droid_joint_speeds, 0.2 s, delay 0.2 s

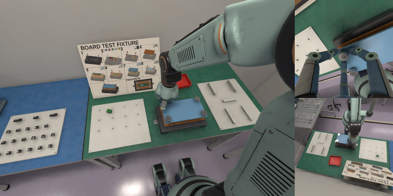R joints -9 5 122 -2 42 156, 357 59 118, 0 0 -100, -83 -56 0, 36, tips 0 -26 147, 22 13 147, -23 13 147. Torso joints 165. Base. Head -10 56. Camera 50 198 643, 55 -10 -83, -17 -98 0

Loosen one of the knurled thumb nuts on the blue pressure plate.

[0.00, 0.00, 0.00, 0.00, 0.00, 0.00, 0.83, 0.000, 0.030, 0.000, -0.024, -0.015, 0.000, 0.021, -0.015, 0.000, 0.000, 0.000, 0.000, 0.00, 0.00, 0.00]
